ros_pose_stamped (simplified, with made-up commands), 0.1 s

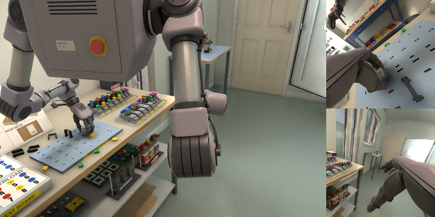R 316 -239 211, 45 38 -81, 89 -17 42, 96, tips 15 -12 123, 26 105 124, 5 106 125, -16 106 122, -40 102 103. L 293 319 40, 0 -1 -100, 26 97 -1, 38, tips 15 -20 124, 23 -73 125, 5 -74 125, -11 -40 66, -27 -38 59. Base. Camera -593 -353 655, 86 26 -44, 27 -96 -3
right_pose: {position: {x: 0.3163, y: -0.2393, z: 0.2111}, orientation: {x: 0.698, y: 0.645, z: 0.310, w: 0.011}}
right_gripper: {position: 0.0960}
right_thumb: {thumb_x: 0.0150, thumb_y: -0.0121, thumb_z: 0.1231}
right_index: {index_x: 0.0259, index_y: 0.1055, index_z: 0.1244}
right_middle: {middle_x: 0.0050, middle_y: 0.1064, middle_z: 0.1253}
right_ring: {ring_x: -0.0161, ring_y: 0.1062, ring_z: 0.1217}
right_little: {little_x: -0.0397, little_y: 0.1020, little_z: 0.1032}
left_pose: {position: {x: 0.2932, y: 0.3192, z: 0.0399}, orientation: {x: 0.129, y: 0.992, z: -0.003, w: 0.002}}
left_gripper: {position: 0.0380}
left_thumb: {thumb_x: 0.0150, thumb_y: -0.0203, thumb_z: 0.1243}
left_index: {index_x: 0.0228, index_y: -0.0728, index_z: 0.1248}
left_middle: {middle_x: 0.0050, middle_y: -0.0739, middle_z: 0.1248}
left_ring: {ring_x: -0.0113, ring_y: -0.0404, ring_z: 0.0656}
left_little: {little_x: -0.0271, little_y: -0.0379, little_z: 0.0590}
base: {forward: 0.0000, left: 0.0000, turn_left: 0.000}

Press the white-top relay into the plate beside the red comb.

right_pose: {position: {x: 0.3161, y: -0.2393, z: 0.2111}, orientation: {x: 0.698, y: 0.645, z: 0.310, w: 0.011}}
right_index: {index_x: 0.0259, index_y: 0.1054, index_z: 0.1244}
right_ring: {ring_x: -0.0161, ring_y: 0.1062, ring_z: 0.1218}
left_pose: {position: {x: 0.2931, y: 0.3190, z: 0.0393}, orientation: {x: 0.129, y: 0.992, z: -0.003, w: 0.002}}
left_gripper: {position: 0.0381}
left_thumb: {thumb_x: 0.0143, thumb_y: -0.0195, thumb_z: 0.1243}
left_index: {index_x: 0.0231, index_y: -0.0720, index_z: 0.1250}
left_middle: {middle_x: 0.0050, middle_y: -0.0740, middle_z: 0.1249}
left_ring: {ring_x: -0.0116, ring_y: -0.0408, ring_z: 0.0654}
left_little: {little_x: -0.0273, little_y: -0.0378, little_z: 0.0591}
base: {forward: -0.0001, left: 0.0000, turn_left: 0.000}
